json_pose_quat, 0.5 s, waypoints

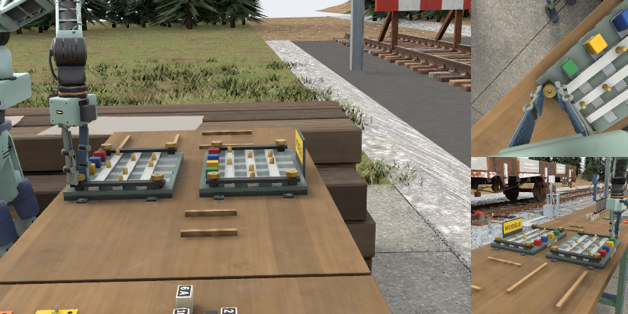R 393 -510 61, -2 0 -100, 47 88 -1, 28. Base. Camera 742 -1950 439, 1 97 -24, 100 -2 -2
{"arm": {"position": [0.393, -0.510, 0.061], "rotation": [0.010, -0.241, -0.971, 0.001], "gripper": 0.028}, "base": [0.000, 0.000, 0.000]}

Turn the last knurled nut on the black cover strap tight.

{"arm": {"position": [0.392, -0.510, 0.061], "rotation": [0.010, -0.246, -0.969, 0.001], "gripper": 0.019}}
